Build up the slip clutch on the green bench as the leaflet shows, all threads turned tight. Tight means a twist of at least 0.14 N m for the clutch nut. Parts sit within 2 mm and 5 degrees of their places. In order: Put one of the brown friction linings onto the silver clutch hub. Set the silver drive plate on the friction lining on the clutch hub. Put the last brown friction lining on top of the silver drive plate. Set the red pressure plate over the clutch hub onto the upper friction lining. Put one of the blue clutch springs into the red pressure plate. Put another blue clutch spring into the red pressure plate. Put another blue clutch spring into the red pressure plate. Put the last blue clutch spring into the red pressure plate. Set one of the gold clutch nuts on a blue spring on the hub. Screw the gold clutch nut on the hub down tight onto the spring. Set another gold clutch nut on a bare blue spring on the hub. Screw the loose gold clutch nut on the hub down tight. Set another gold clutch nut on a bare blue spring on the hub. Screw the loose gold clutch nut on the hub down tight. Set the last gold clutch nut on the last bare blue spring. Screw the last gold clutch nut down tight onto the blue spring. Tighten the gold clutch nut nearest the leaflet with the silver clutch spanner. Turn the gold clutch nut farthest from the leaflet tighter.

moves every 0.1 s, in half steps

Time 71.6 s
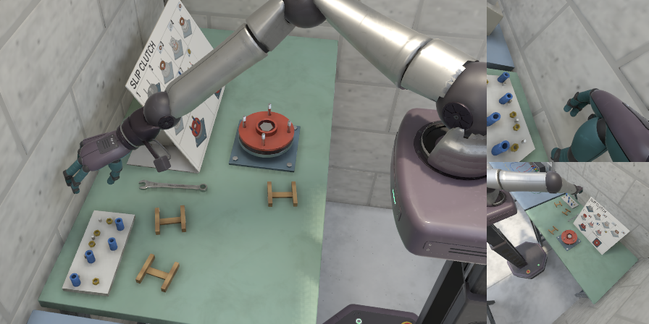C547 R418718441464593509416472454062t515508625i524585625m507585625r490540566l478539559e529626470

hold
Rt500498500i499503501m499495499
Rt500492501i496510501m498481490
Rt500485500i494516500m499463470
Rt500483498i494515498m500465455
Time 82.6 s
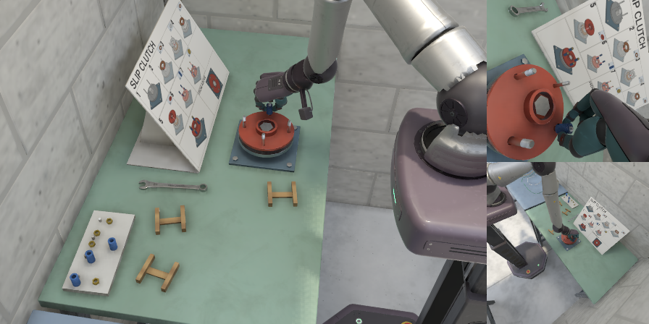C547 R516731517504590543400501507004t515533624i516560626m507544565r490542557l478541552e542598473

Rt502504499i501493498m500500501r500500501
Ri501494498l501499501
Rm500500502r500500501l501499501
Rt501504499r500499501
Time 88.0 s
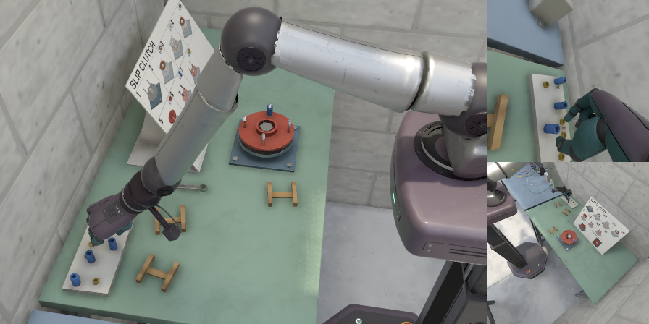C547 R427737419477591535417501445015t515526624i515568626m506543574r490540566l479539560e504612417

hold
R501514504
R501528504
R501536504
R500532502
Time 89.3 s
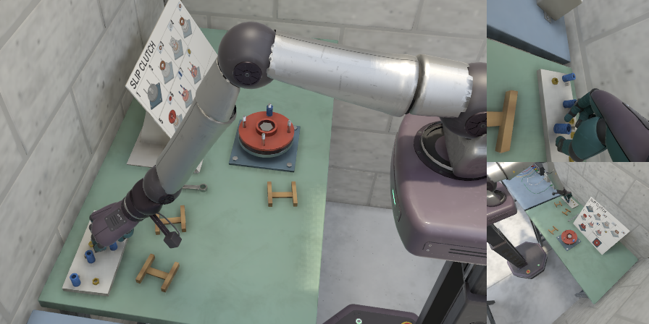C547 R426744420477591535417501445015t515526624i515568626m506543574r490540566l479539560e503619417

hold
hold
hold
Rt500506500i500495500
Rt500510500
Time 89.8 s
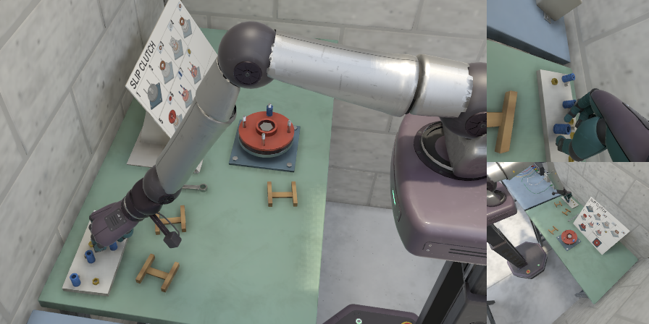C547 R426744420477591535417501445011t515528624i515566626m506543574r490540566l479539560e503618417

Rt500504500i500494500
Rt500504500i500494500
Ri500496499
Rt500507498i501493498m500500498r500500498l500500498
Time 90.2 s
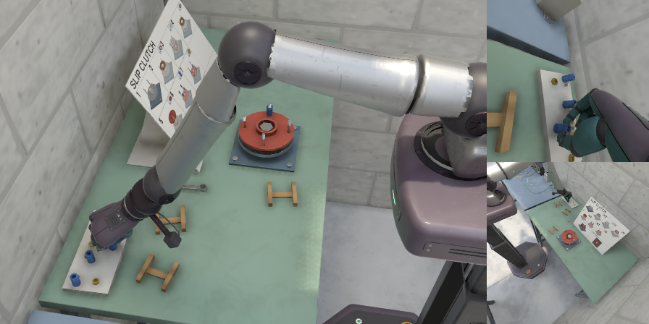C547 R426744420477591535417501445005t515532625i515561626m506543574r490540566l479539560e503618417

Rm500500497r500500497
Rt500508498i501493498m500500497l501500497
Rm500500497r500500497
Rm500500497r500500497l501501497
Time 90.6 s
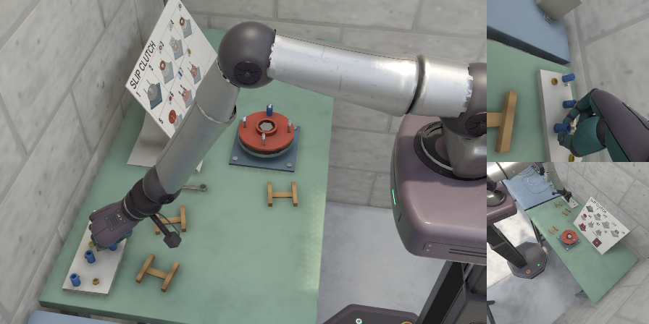C547 R426744420477591535417501445003t515533624i516560625m507543570r490540562l479539556e503618417

Rm500500497
Rt501507498m500500497r500500497l500500498
Rm500500497l500500498
R505484503
R512460510m500501498r500501498l500501499
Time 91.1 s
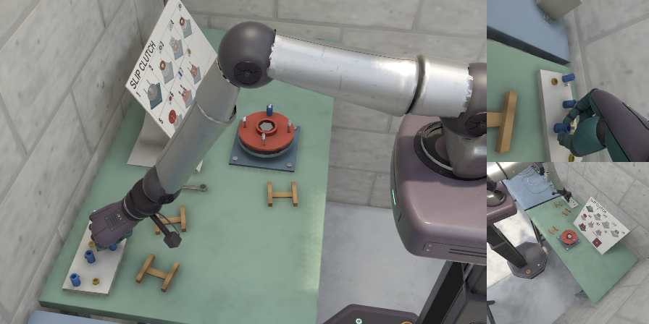C547 R426744420477591535417501445003t515534624i515561625m507544567r490540559l479540554e503618417

R533442528495502505500
R565436554484504512500
R594442576475506516500t500507498m500500499r499502499l500501499
R611448589469506517500
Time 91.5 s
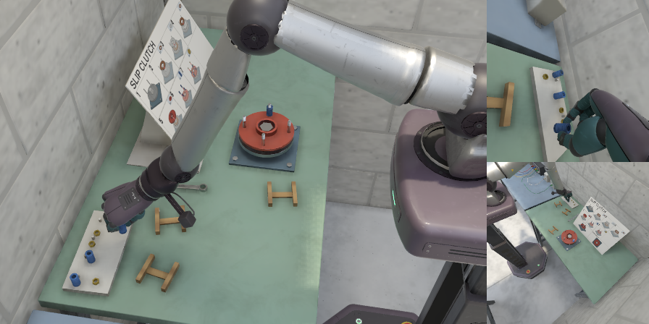C547 R435734427473592530416493447004t515534624i515561625m507545565r490541558l479541553e507607428

R616454592469506517500
R618460593469504517500
R620464591475508516500
R620468591484512510500
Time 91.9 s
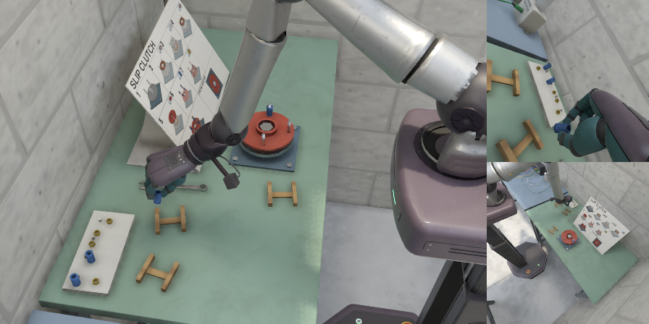C547 R454727442465592515415476452004t515534624i515561625m507544565r490542557l478541552e520601452

R619472589495518503500
R617476589500520500500
R617478589502522498500
R617478589503522497500
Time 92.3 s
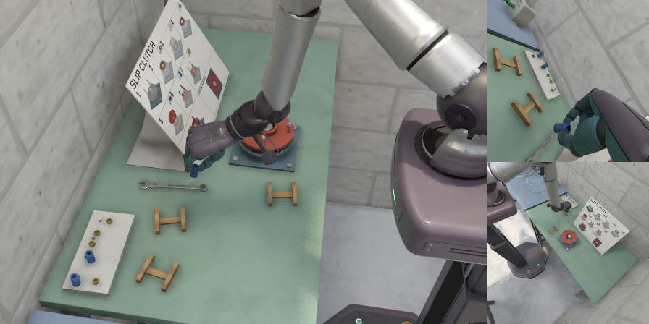C547 R472723456464592516412473461004t515534624i515561625m507544565r490542557l478541552e531595461

R617478589503522497500
R617482589503522497500
R615484590507524494500
R615488590510526488500
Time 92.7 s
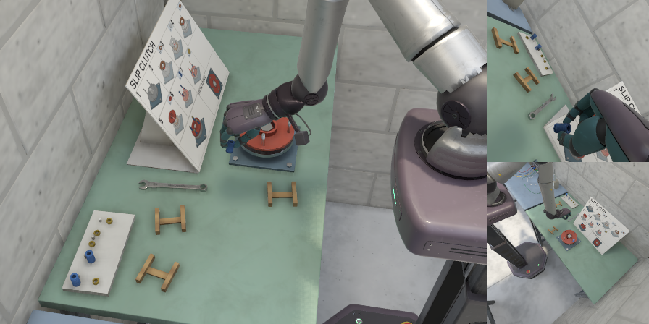C547 R494719474469592524407475474004t515534624i515561625m507544565r490542557l478541552e541590467

R615490588514528481500
R613494588515530476500
R608496583517532474500
R598498577516534472500
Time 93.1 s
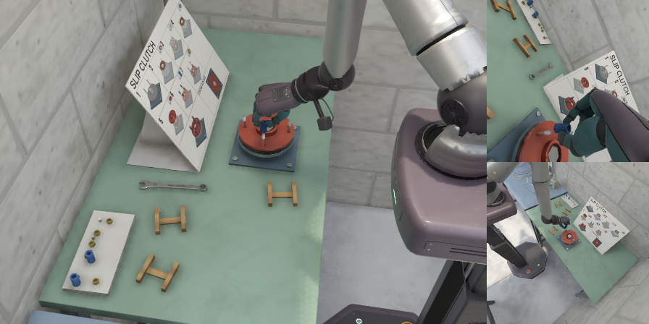C547 R514718489486593535401489490004t515534624i515561625m507544565r490542557l478541552e546585467

R584504566515530476500
R566512549
R546516531505510493500
R526512517
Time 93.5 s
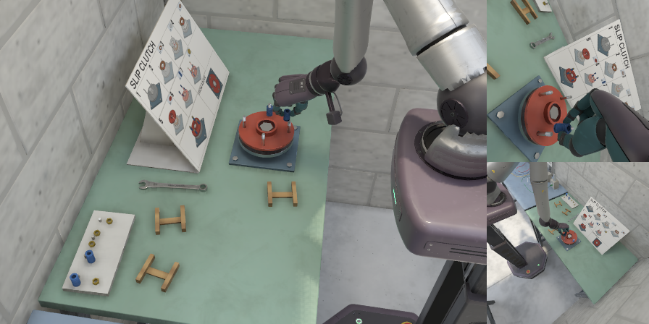C547 R527720499500591542400499503004t515534624i515561625m507544565r490542557l478541552e546585467

hold
hold
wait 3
R502498498
R501498496
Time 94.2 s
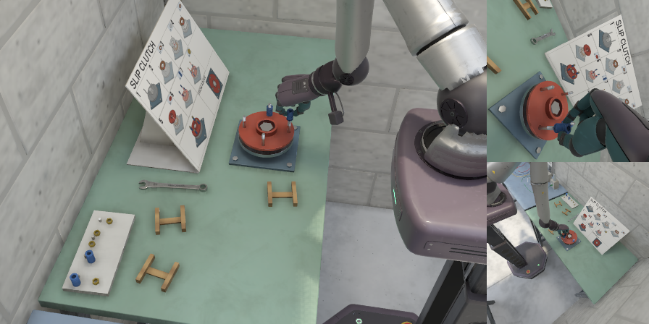C547 R528721500501591542400500503004t515534624i515561625m507544565r490542557l478541552e546586468

hold
hold
hold
R502502500495500497500
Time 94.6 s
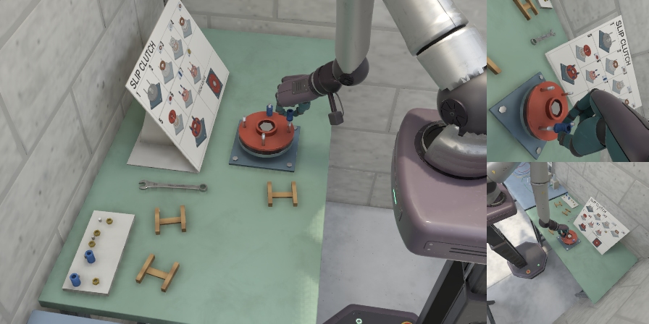C547 R528721500501591542400500503004t515534624i515561625m507544565r490542557l478541552e546586468

R504504499491500496500
R504506501491500496500
R504508499
R504510499
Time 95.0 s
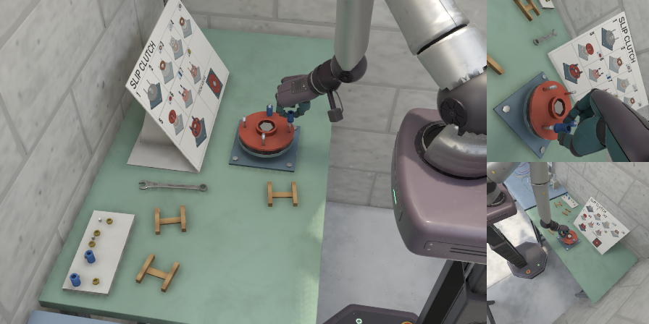C547 R528722500503592538400502503004t515534624i515561625m507544565r490542557l478541552e547586469

R502514498
R502522498
R502530498
R502536500
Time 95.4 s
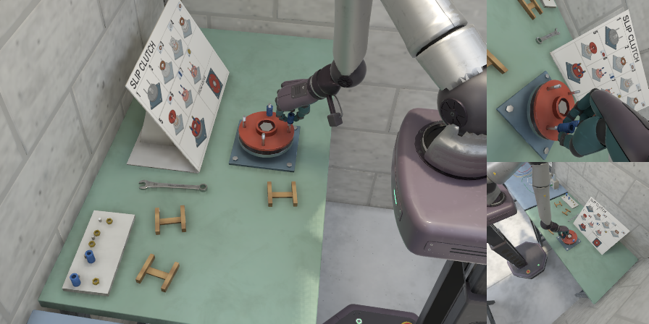C547 R528726500503592538400502503003t514534624i515561625m507544565r490542557l478541552e546589470

R502536500
R503530497
R503524495
R503514495
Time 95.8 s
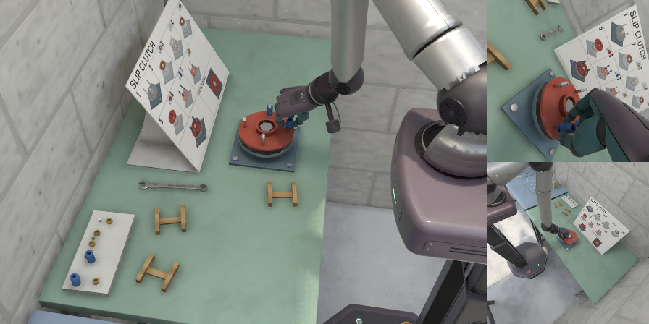C547 R528731500503592538400502503003t514534624i515561625m507544565r490542557l478541552e545594472

R503508495
hold
hold
R503500497t503506498i501493498
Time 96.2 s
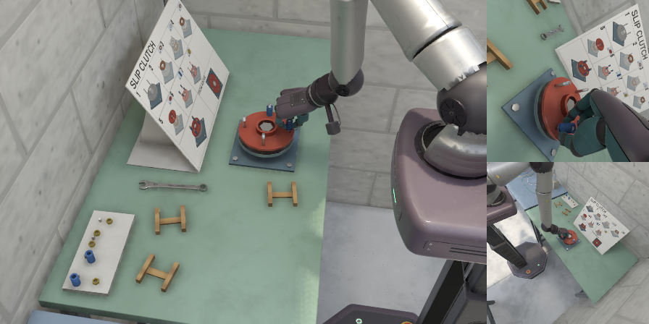C547 R528731500503592538400502503003t514534624i515561625m507544565r490542557l478541552e544595473

hold
hold
Rt501503499i500496499
Rt499500500i500499500
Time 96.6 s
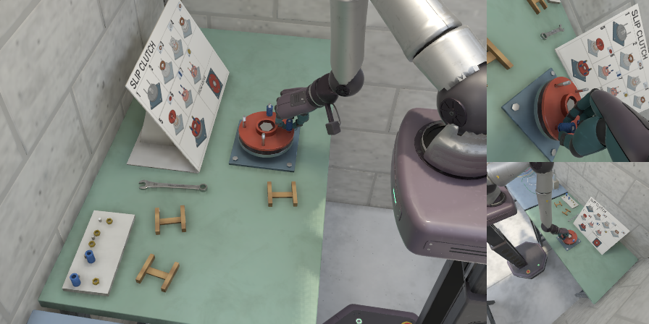C547 R528732500503592538400502503004t515534624i515562626m507544565r490542557l478541552e544595473

Rt499498500i500502500
Rt500495500i500504499
Rt500493500i500505499m500500502r500500502l500500502
Rt501494501m500501504l500498504
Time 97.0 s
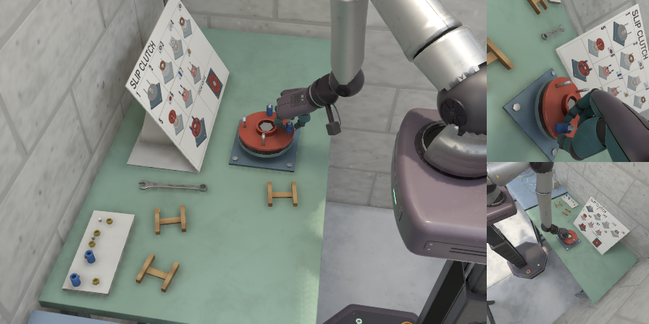C547 R528732500503593538400502503010t514530624i515565625m507544565r490542558l478541552e544595473

Rm500500505r500498506l500499503
Rm499500504r500498505l501498504
Rr500499504l501499504
Rm500500502r500500502l501499503
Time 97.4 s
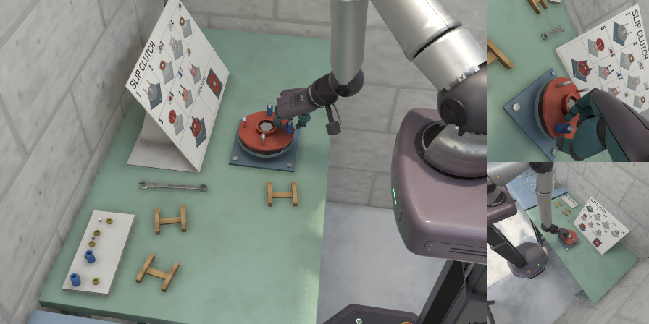C547 R528732500503592538400502503015t515526625i515568625m506544570r490540564l479539558e544595473

Rm500500502r500500502
Rm500500502r500500502l500500501
Rm500500502
Rm500500502
R499494496t501499500
R494474491m500500502
R482452481498498502500
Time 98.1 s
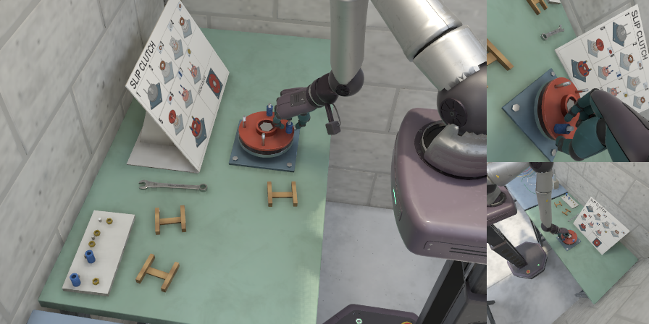C547 R528731500503592538400502503015t515526625i515568625m506544573r490540566l478539559e544594472

R453448455496488509500
R425458428492476518500
R402474406489468525500e498490492
R392482398487466527500
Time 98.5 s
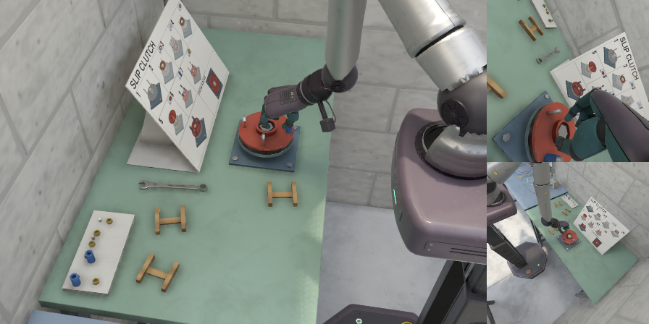C547 R516723490492594534400494492015t515525625i515568625m506544574r490540566l478539559e545588468

R387488395487466527500
R387490393487468527500
R385494392491470522500
R383498392491472516500
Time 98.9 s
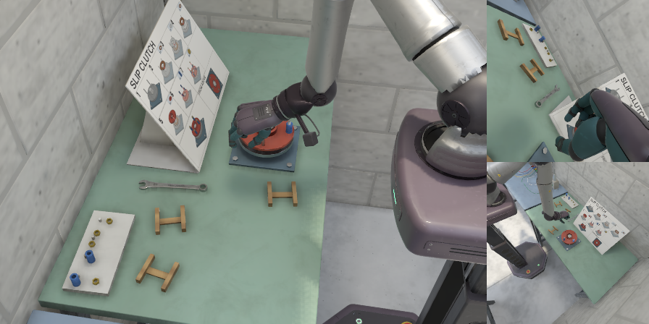C547 R496722472472593524406478475015t515525625i515568625m506544574r490540566l478539559e540591467

R383504392494472510500
R383508392495474505500
R383510392497476503500
R383510392496476501500
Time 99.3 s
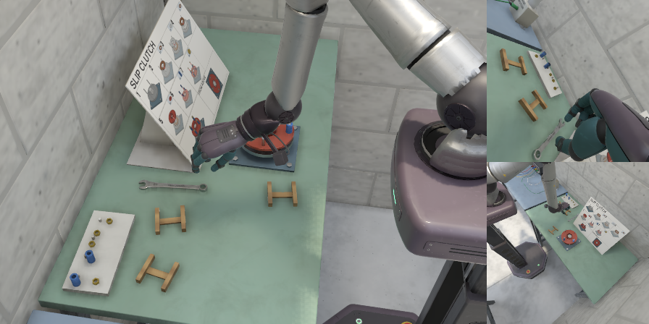C547 R475723453465592516412473461015t515525625i515568625m506544574r490540566l478539559e530595460

R381510393496476501500
R381510395498476500500
R381512393500478500500
R381514393504480499500
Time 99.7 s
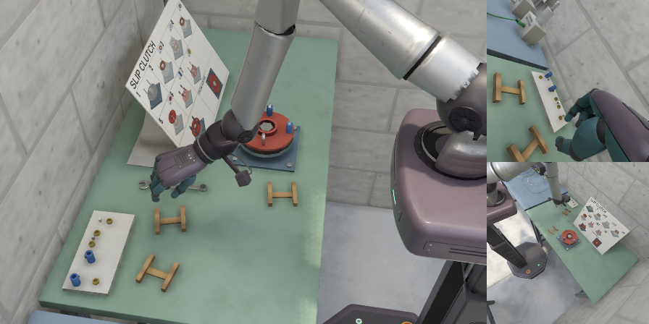C547 R454725435464593510418473449015t515525625i515568625m506544574r490540566l478539559e520600451

R382520390511484496500
R382524390521488491500
R382526388527490490500
R384528390530490489500
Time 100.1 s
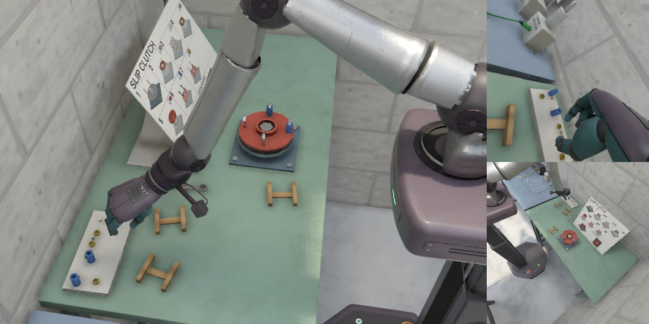C547 R433729416467593516422482440015t515525625i515568625m506544574r490540566l478539559e510607435

R390528397530490489500
R400528407530492489500
R420530425523494491500
R441530445515496495500
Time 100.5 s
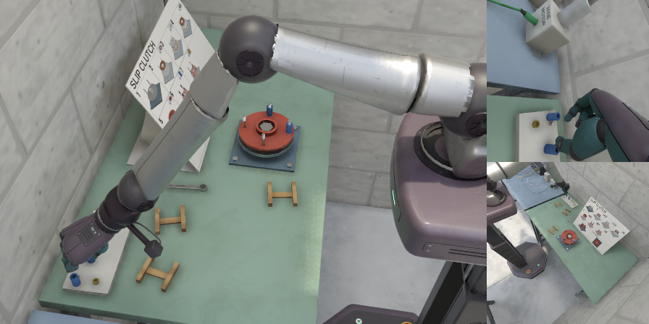C547 R416735400472591529424498435015t515525625i515568625m506544574r490540566l478539559e503617415

R465522471
hold
R498502498
hold
